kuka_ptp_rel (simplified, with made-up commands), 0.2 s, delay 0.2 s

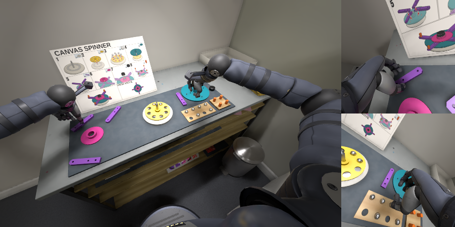R joints 75 64 -71 109 60 -70 44, 568 -294 959, 0 0 -100, 100 4 0, 12, tips 17 28 106, 18 66 108, 6 44 74, -10 40 66, -22 39 59. L joints 85 41 -92 90 49 -87 95, 633 265 901, 0 0 -100, -74 -68 0, 32, tips 15 -23 125, 24 -70 126, 6 -70 125, -10 -40 66, -21 -39 59. Torso joints 652. Base. Camera 125 -26 1363, 64 -22 -74, -32 -95 0

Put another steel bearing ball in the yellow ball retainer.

R: PTP_REL {A1 -3.55, A2 1.42, A3 -0.98, A4 -0.84, A5 -0.85, A6 5.19, A7 -2.12}
R: GRIP(11.8)
L: GRIP(32.2)
